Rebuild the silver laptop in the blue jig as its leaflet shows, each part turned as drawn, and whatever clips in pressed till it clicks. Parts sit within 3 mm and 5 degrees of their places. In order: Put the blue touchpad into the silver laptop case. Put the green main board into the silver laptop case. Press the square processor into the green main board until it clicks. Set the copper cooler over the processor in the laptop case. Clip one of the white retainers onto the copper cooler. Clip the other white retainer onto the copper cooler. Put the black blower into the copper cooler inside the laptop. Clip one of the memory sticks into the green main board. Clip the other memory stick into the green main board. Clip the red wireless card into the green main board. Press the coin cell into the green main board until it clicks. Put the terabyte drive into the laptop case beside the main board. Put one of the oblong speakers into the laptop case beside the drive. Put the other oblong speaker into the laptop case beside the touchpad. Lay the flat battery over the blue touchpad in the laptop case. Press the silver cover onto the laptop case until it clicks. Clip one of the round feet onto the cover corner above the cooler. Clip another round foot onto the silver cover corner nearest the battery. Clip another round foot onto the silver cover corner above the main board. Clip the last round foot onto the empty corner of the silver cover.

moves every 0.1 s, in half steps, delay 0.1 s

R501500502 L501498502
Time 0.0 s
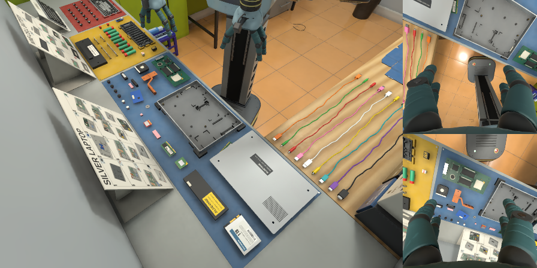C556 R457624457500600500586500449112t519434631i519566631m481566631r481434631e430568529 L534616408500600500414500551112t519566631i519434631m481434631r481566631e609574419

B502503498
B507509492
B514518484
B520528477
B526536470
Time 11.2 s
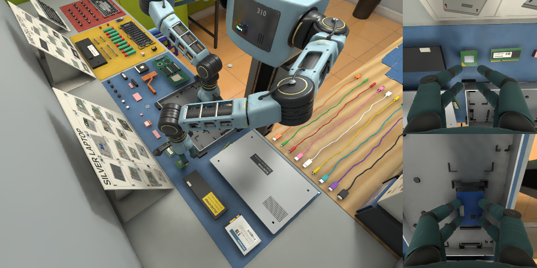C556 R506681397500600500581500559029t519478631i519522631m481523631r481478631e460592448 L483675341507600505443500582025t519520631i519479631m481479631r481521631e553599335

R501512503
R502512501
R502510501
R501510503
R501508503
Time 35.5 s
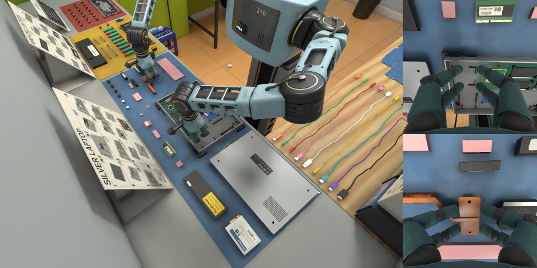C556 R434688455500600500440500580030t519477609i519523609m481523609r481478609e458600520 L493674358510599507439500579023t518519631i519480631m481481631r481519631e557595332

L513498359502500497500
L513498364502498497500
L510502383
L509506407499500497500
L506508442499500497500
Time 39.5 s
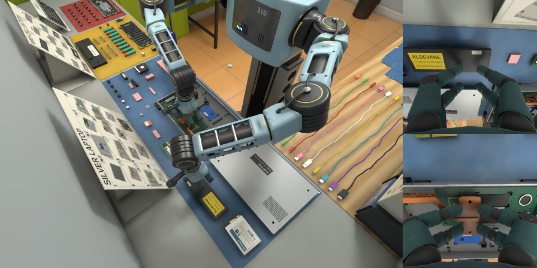C556 R485680382500600501440499580020t519482609i519518609m481518609r481482609e459601450 L496675319514598511438500579023t518519631i519480631m481481631r481519631e560599331

R504514493
hold
hold
hold
hold
hold
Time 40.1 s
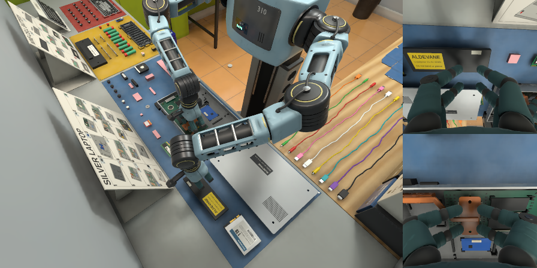C556 R487684379500600500440500580020t519482609i519518609m481518609r481482609e461604446 L496675319514598511438500579023t518519631i519480631m481481631r481519631e560599331

R500498504
hold
R500498504
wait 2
R498502499
R497506498500502500500
R498510499
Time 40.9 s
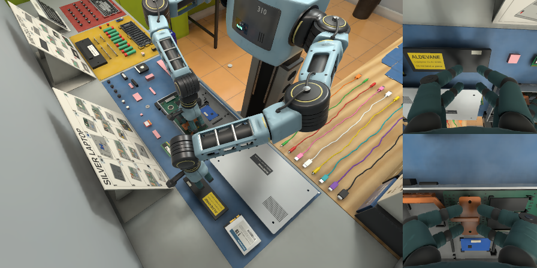C556 R487684379500600500440500580020t519482609i519518609m481518609r481482609e461604447 L496675319514598511438500579023t518519631i519480631m481481631r481519631e560599331

R500510500
R502510501
R501510503i500483487
R501508503
R501508503
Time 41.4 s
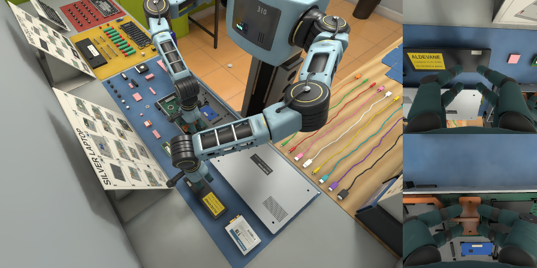C556 R487687378500600500441500581020t519482609i519518609m481518609r481482609e462605446 L496675319514598511438500579023t518519631i519480631m481481631r481519631e560599331

hold
hold
hold
R501502503t500509494i500487491m500487491r500512492 Lt500506500i500495500m500494500r500506500
R501500503t500503499i500495498m500495498r500504498 Lt500516500i500484500m500484500r500516500
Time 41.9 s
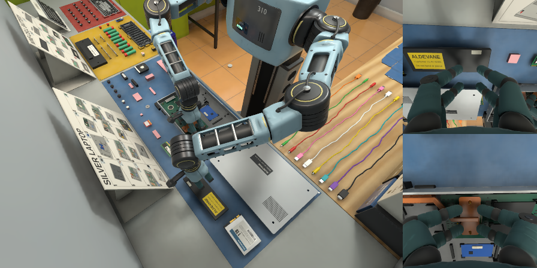C556 R487687378500600500441500581020t519482609i519518609m481518609r481482609e462606446 L496675319514598511438500579023t518519631i519480631m481481631r481519631e560599331

Rt500499500i500501500m500501500r500499500
R501498503t500496500i500504500m500504500r500496500
hold
R501496503
R501492503r500498500
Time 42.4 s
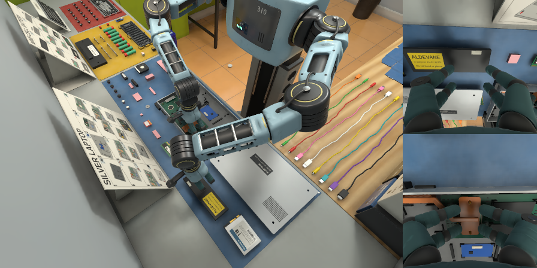C556 R487687378500600500441500581027t519479609i519521609m481521609r481479609e462606446 L496675319514598511438500579054t518535631i519465631m481466631r481534631e560599331

R501488503t500499500 Lr500501500
R498480503
R492472505
R474466514
R448466526501500498500
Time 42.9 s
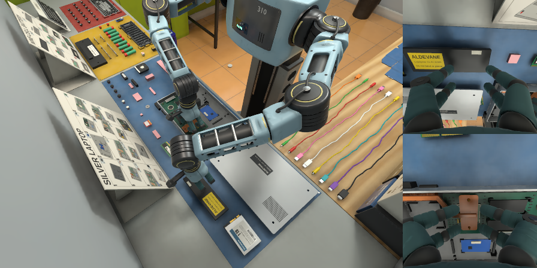C556 R486683379500600500441500581029t519477609i519522609m481522609r481478609e461604447 L496675319514598511438500579054t518535631i519465631m481465631r481535631e560599331

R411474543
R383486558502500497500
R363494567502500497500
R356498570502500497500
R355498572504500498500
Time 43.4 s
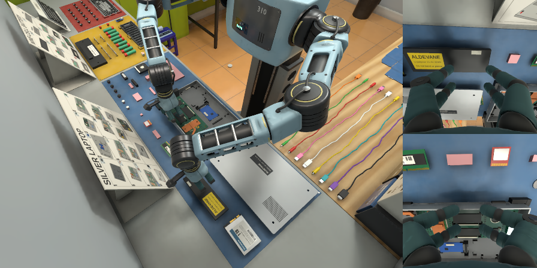C556 R463679389502600501441501581029t519477609i519522609m481522609r481478609e454601460 L496675319514598511438500579054t518535631i519465631m481465631r481535631e560599331

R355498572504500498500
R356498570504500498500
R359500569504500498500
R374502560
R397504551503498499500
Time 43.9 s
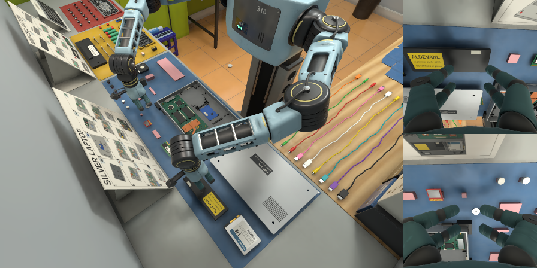C556 R432679404505600503441500581029t519477609i519522609m481522609r481478609e450602473 L496675320514598511438500579054t518535631i519465631m481465631r481535631e560599331

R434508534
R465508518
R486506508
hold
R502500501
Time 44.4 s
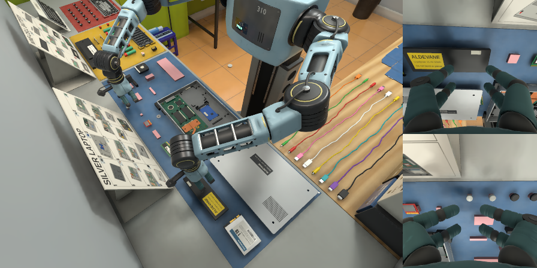C556 R419681410506600504440500580029t519477609i519522609m481522609r481478609e450604474 L496675320514598511438500579054t518535631i519465631m481465631r481535631e560599331

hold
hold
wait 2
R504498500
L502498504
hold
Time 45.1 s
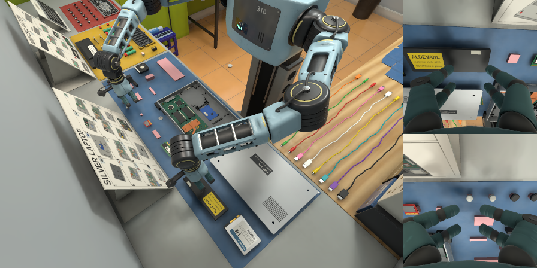C556 R420681410505600504440500580029t519477609i519522609m481522609r481478609e450604474 L496675320514598511438500579054t518535631i519465631m481465631r481535631e560599331

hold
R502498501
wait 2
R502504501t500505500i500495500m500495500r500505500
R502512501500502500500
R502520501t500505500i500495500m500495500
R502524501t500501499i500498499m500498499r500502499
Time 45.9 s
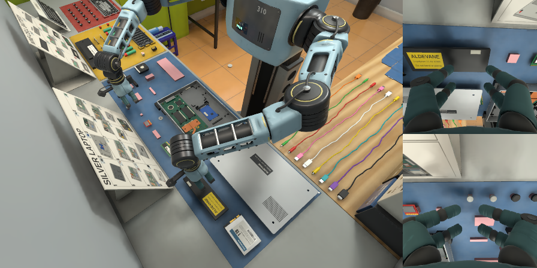C556 R420682410505600504441500580023t519481609i519519609m481519609r481480609e450604473 L496675320514598511438500579054t518535631i519465631m481465631r481535631e560599331

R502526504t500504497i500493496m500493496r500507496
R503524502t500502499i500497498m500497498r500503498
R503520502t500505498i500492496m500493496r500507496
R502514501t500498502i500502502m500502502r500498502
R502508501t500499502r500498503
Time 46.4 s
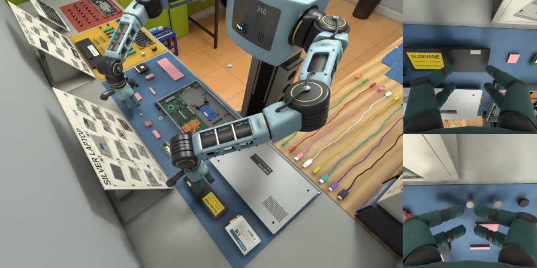C556 R420687410506600504441500581012t519485607i519513606m481514606r481486606e450607472 L496675320514598511438500579054t518535631i519465631m481465631r481535631e560599331

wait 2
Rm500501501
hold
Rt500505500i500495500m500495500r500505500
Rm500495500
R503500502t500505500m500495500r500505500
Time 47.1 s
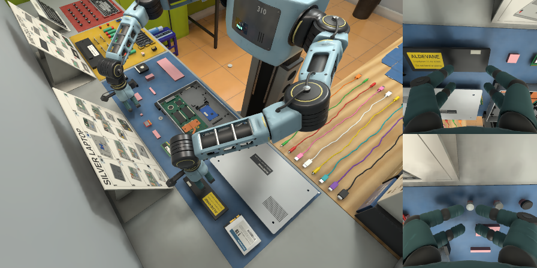C556 R420689410506600504441500581014t519485609i519515609m481515609r481485609e451608472 L496675320514598511438500579054t518535631i519465631m481465631r481535631e560599331

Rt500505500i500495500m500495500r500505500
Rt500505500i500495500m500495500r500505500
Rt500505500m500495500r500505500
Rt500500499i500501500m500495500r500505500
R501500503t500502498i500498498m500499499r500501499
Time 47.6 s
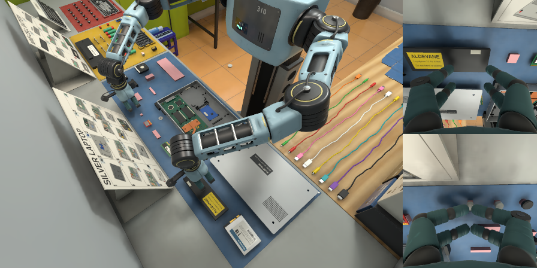C556 R420689410505600504441500581002t519492610i519510610m481508609r481493609e451608472 L496675320514598511438500579054t518535631i519465631m481465631r481535631e560599331

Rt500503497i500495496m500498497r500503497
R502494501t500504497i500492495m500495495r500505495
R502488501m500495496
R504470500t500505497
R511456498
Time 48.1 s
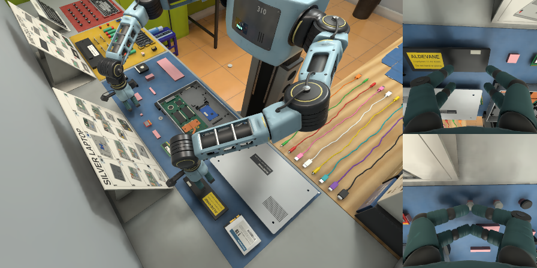C556 R420688410505600504441500581002t519492609i519510609m481506608r481494608e450607472 L496675320514598511438500579054t518535631i519465631m481465631r481535631e560599331

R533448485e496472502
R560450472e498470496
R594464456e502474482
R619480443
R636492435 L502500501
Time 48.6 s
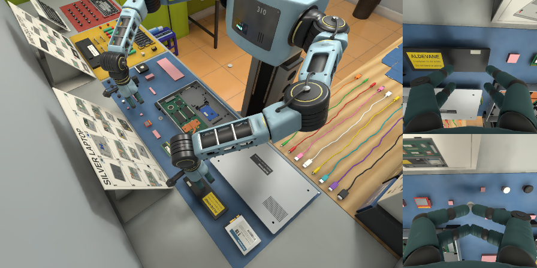C556 R429679405505600504441500581002t519492609i519510610m481506608r481494608e450602473 L496675320514598511438500579054t518535631i519465631m481465631r481535631e560599331

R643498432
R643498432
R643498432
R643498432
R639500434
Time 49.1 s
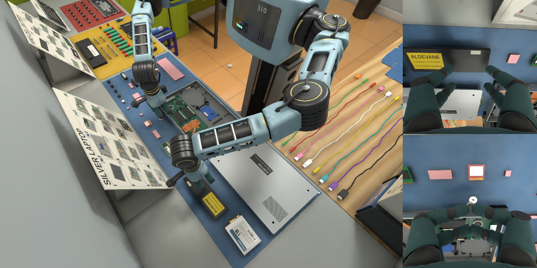C556 R459678390505600505441499581002t519492609i519510610m481506608r481494608e453601461 L496675320514598511438500579054t518535631i519465631m481465631r481535631e560599331

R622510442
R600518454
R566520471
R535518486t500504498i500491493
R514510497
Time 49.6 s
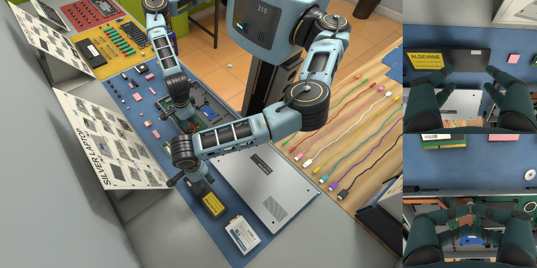C556 R484680378505600505441499581002t519492609i519510610m481506608r481494608e461604446 L496675320514598511438500579054t518535631i519465631m481465631r481535631e560599331

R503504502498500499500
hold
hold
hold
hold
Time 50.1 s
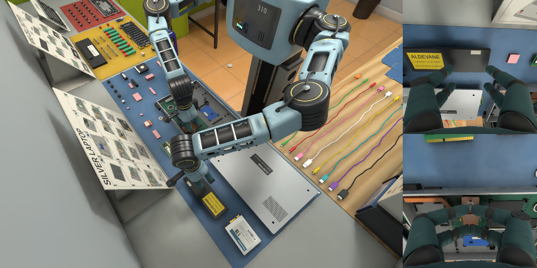C556 R485682377506600504441500581002t519491610i519510609m481506608r481494608e462605445 L496675320514598511438500579054t518535631i519465631m481465631r481535631e560599331

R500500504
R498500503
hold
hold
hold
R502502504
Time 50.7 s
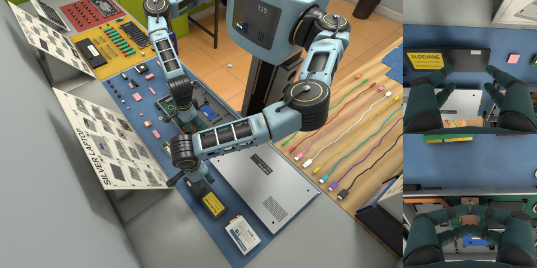C556 R485682377506600504441500581002t519491610i519510609m481506608r481494608e462605446 L496675320514598511438500579054t518535631i519465631m481465631r481535631e560599331

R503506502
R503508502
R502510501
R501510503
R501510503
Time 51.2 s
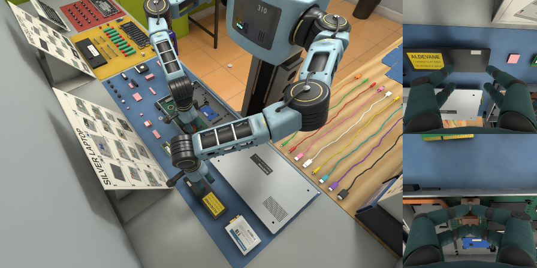C556 R485684377506600504441500581002t519491610i519510609m481506608r481494608e462605445 L496675320514598511438500579054t518535631i519465631m481465631r481535631e560599331

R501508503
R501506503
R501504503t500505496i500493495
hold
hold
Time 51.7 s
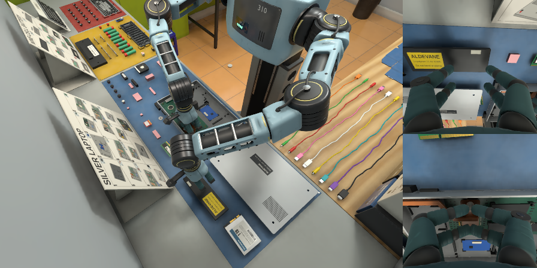C556 R485685377505600504441500581002t519492610i519510609m481506608r481494608e462606445 L496675320514598511438500579054t518535631i519465631m481465631r481535631e560599331

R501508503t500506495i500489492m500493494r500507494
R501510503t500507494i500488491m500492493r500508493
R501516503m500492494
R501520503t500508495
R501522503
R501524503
